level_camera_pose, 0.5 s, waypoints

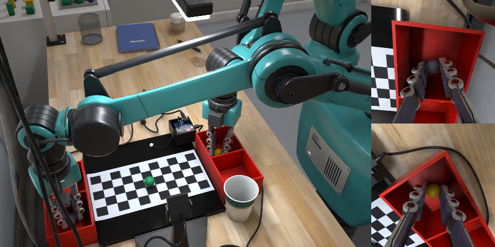R 83 689 701, 0 100 0, 90 0 -43, 22. L -256 689 499, 0 100 0, -79 0 -61, 22. Camera 716, 0 65 76, 100 0 0
R521672425500600500590500457022 L436672375500600500421500439022

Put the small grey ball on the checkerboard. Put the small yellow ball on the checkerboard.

R520654425500600499590500457000 L437654375500600500421500439000
